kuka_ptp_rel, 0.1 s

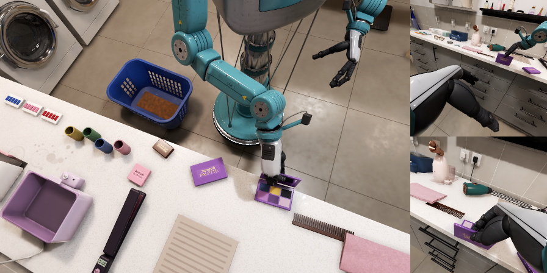R joints 20 17 -27 86 -9 -60 83, 552 -218 77, 32 29 -90, 72 -69 4, 2, tips 15 37 125, 22 53 126, 4 55 125. L joints -14 40 -34 115 37 -22 48, 290 86 79, -5 -77 -64, -100 3 4, 96, tips 15 12 123, 21 -106 124, 4 -106 125. Torso joints 476. Camera 631 -416 761, -38 6 -92, 37 93 -10

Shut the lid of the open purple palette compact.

R: PTP_REL {A1 1.85, A2 0.23, A3 1.03, A4 -2.05, A5 5.07, A6 -1.17, A7 -2.35}
R: GRIP(0.0)
